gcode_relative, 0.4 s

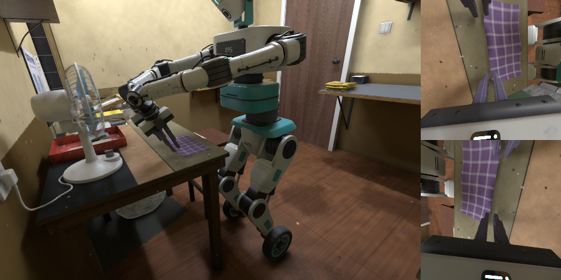R 446 -166 792, -42 -1 -91, 91 1 -42, 14. L 445 -1 792, -42 0 -91, -91 -1 42, 14. Base. Camera 707 748 1134, -47 -80 -38, -85 53 -6

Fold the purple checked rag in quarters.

T1 G91 G1 X4.2 Y-0.3 Z15.2 A0.0 B-6.8 C0.1 S14.2
T2 G91 G1 X4.6 Y0.3 Z15.4 A-0.2 B-6.6 C-0.1 S14.3
